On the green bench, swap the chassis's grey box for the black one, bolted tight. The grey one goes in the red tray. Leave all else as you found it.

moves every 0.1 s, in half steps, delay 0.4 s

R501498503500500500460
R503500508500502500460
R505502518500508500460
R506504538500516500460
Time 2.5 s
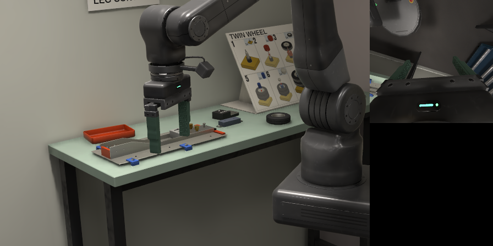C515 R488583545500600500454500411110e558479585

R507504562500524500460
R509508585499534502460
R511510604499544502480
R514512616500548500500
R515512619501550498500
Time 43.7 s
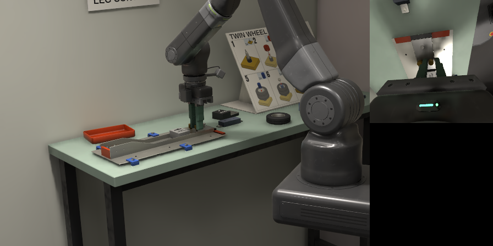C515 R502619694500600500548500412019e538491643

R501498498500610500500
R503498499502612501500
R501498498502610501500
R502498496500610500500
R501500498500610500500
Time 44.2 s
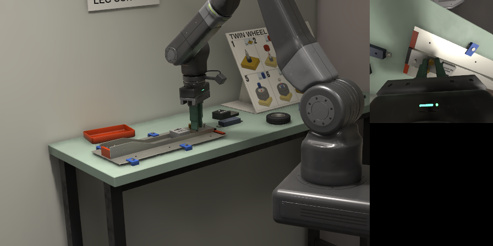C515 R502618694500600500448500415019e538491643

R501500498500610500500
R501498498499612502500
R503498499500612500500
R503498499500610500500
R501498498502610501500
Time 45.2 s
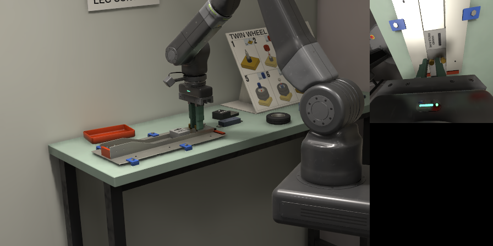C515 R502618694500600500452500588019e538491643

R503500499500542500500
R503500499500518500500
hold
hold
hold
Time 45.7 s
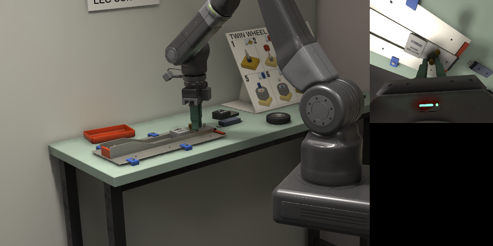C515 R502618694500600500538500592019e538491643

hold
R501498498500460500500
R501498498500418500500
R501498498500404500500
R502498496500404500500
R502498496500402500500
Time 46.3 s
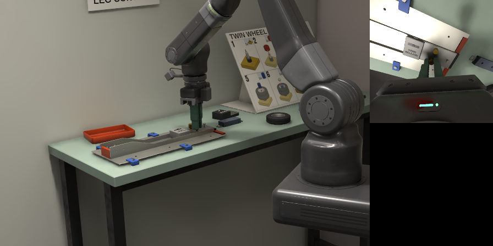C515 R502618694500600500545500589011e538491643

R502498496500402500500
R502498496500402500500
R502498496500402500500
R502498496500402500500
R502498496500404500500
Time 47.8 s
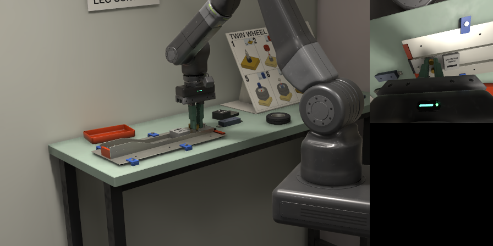C515 R502618694499600500418500443011e538491643

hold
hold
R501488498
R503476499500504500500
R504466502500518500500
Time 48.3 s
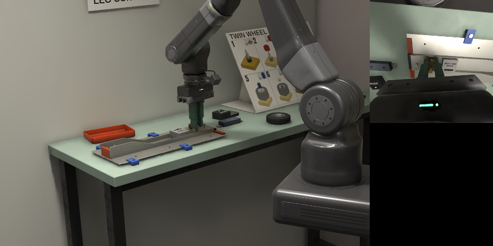C515 R502618694500600500431500428013e538491642

R508462506500534500500
R523470525500546500500
R541482547500556500500
R558492567500566500500
R570496579502572501500
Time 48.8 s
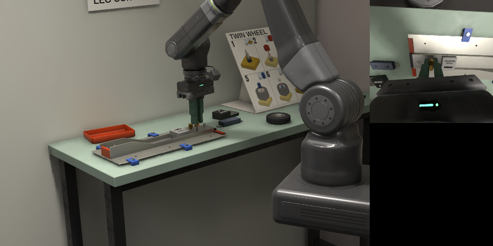C515 R503613694500600500427500432011e541489641

R575498584501576498500
R574498581501578498500
R565500572501570498500
R557500561502558501500
R541508547502550501500
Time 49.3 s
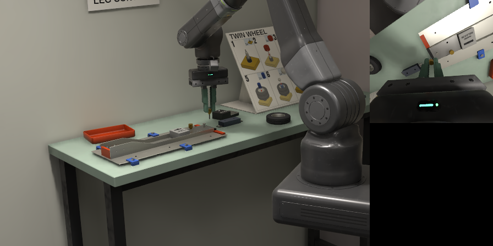C515 R512609706500600499403499474011e547489647

R529512532501542498500
R515516514501530498500
R506512505502520501500
R503506499
R502500496500502500500
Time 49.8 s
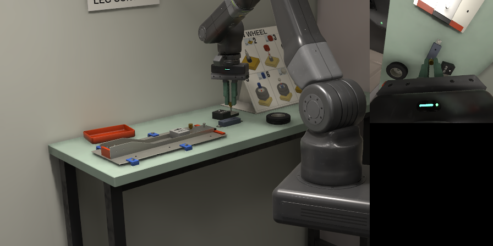C515 R531610727499600500409499542011e552493658

hold
R499498497
hold
hold
hold
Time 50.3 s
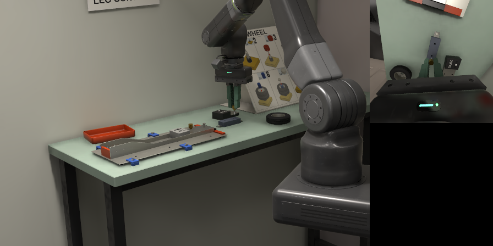C515 R533613730500600500417500556011e552495661

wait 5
R500502496
R499506497
R501508498
R501508498
R501506498
R501506498
R502508496
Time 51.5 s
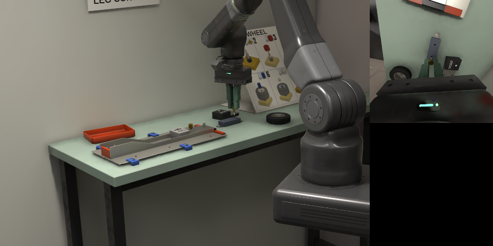C515 R533614729500600500417500556011e552495661

R502508496
R501498498
hold
hold
hold
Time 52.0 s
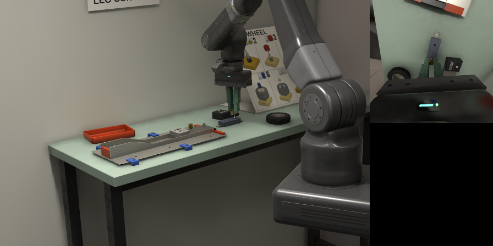C515 R533616730500600500417500556011e551496662

hold
hold
R500498496
R500500496
hold
R502502496
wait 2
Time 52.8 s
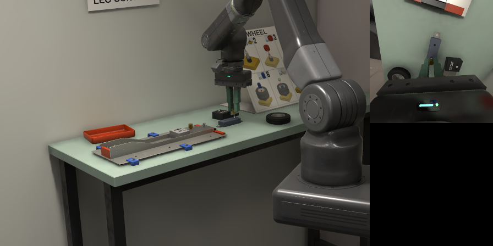C515 R533616730500600500417500556011e551496662

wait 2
R500500496
R499500497
R498502499
R503500499
R504500497
hold
R502500496
R502502496
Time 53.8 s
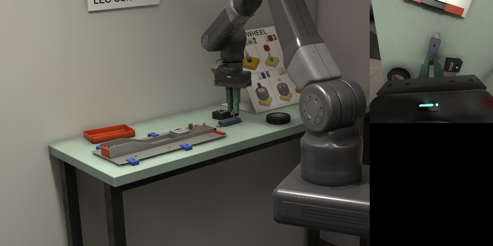C515 R532616730500600500417500556011e551496663

R502502496500500500500
R501502498
hold
R501500498
R501502498
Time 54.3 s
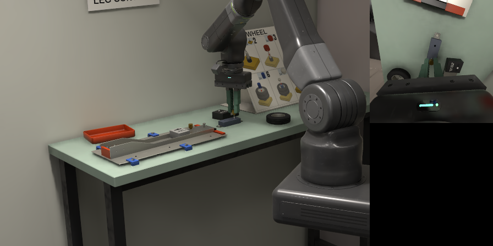C515 R533617729500600500417500556011e551496663

hold
R502502496
R502502496499500502500
hold
R499500497
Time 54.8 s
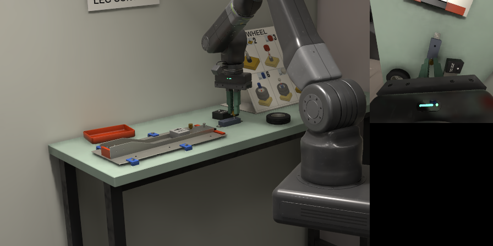C515 R533618729500600500417500556011e551497663

R499502497
hold
R501500498
R501500498
R501502498
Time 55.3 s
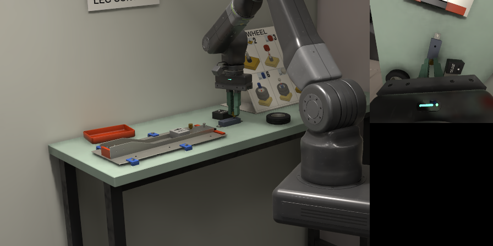C515 R533618729499600499417500556011e551497664

R502502496
R502504496
hold
hold
R499502497
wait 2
R501498498
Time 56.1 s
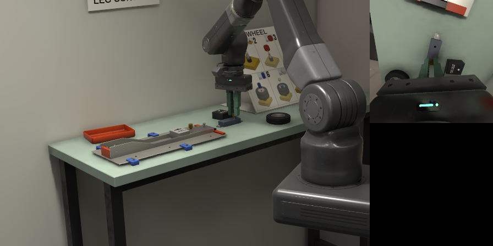C515 R533619729499600499417499556011e551497664

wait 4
R499498497500500500511
hold
hold
R502498496
hold
hold
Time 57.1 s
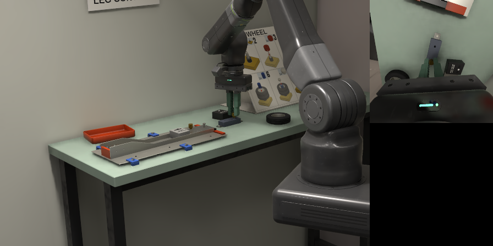C515 R532619730499600499417500556011e550497664

hold
hold
hold
R501488498503500499500
R501478498504502497500
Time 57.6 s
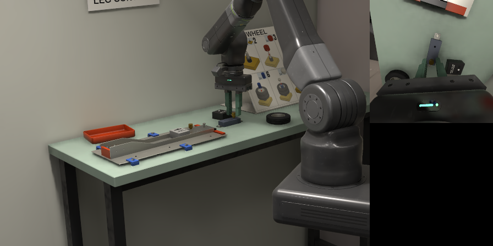C515 R532619729499600499417500556022e550497664

R496474494502516496500
R490474488500532500500
R473480473500542500500
R452490456500550500500
R434496440500564500500
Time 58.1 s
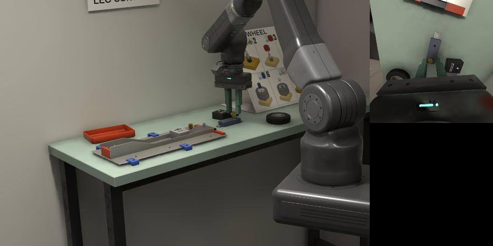C515 R533617730500600500418500557022e551496663

R425498434500578500500
R425498431500584500500
R425498434500584500500
R431498437500576500500
R437500442499566502500
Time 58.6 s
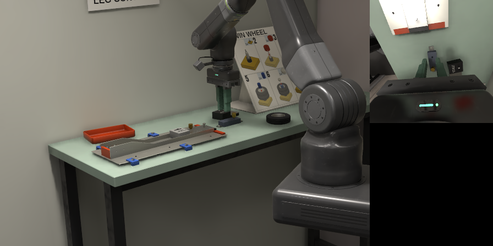C515 R522613721500600500449500586022e547493656

R451504455501556503500
R464508469502548501500
R480518481500536500500
R495524493499524502500
R501522498
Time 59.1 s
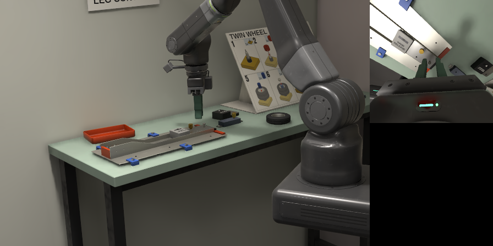C515 R503613704501600500519500598022e539492647

R503514499
R503508499500500500500
R503504499500500500478
R501502498
hold
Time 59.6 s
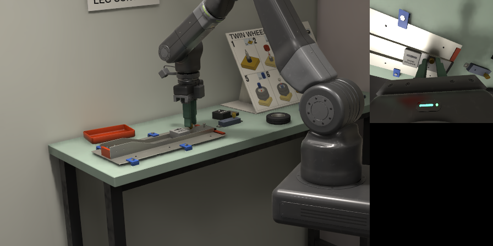C515 R498618700500600500547500589022e535494646

hold
hold
hold
hold
hold
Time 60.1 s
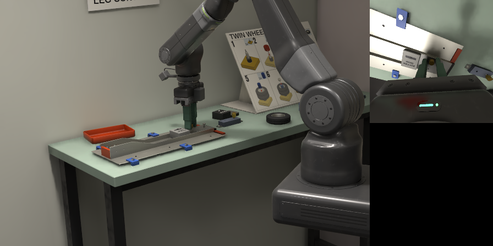C515 R498620700500600500546500589022e535495647

R501498498500454500500
R501498498500408500500
R501498498500390500500
R501498498500390500500
R500498496500390500500
R500498496500390500500
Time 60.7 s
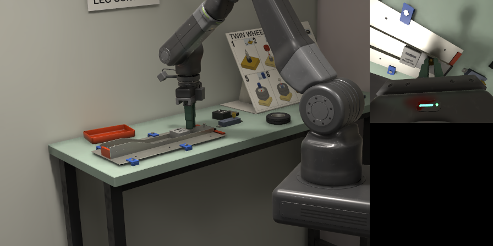C515 R498620700500600500534500594011e535495647

R500498496500390500500
R502498496500388500500
R502498496500388500500
R502498496500390500500
R500498496500390500500
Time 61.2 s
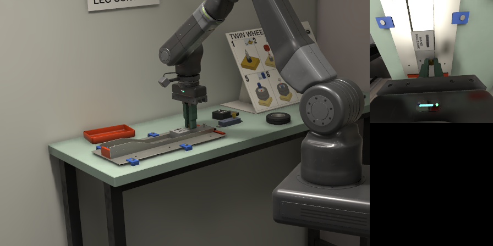C515 R498620700500600500429500570011e535495647

R500498496500390500500
R502498496500390500500
R502498496500388500500
R502498496500388500500
R502498496500390500500
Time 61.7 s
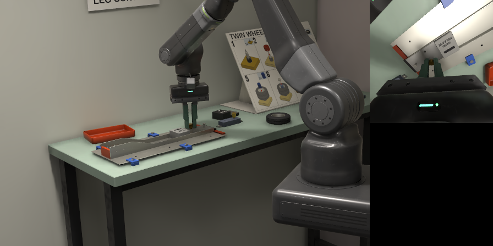C515 R498619700500600500403500474011e535494647

R502498496500390500500
R502498496500390500500
R502498496500390500500
R502498496500388500500
R502498496500388500500
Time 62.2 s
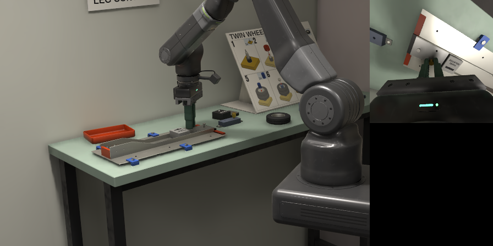C515 R498619700500600500474500403011e535494647

R502498496500390500500
R502498496500390500500
R502498496500390500500
R502498496500390500500
R502498496500392500500
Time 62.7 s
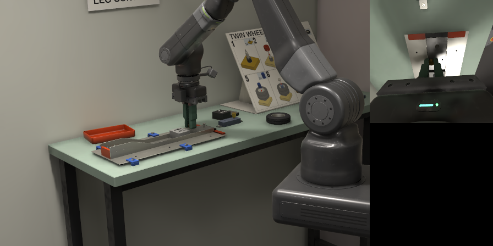C515 R498619700500600500571500429011e535494647

R501498498500408500500
R501498498500430500510
R501498498500458500508
R501498498500482500500
hold
